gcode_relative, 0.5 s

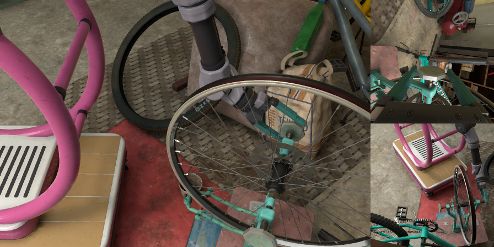R 921 -18 488, 83 -27 -48, 45 -18 88, 80. Camera 637 -709 1203, -1 71 -71, 100 1 0

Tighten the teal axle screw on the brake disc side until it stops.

G91 G1 X-0.2 Y-1.3 Z-0.2 A10.1 B23.4 C2.1 S80.0
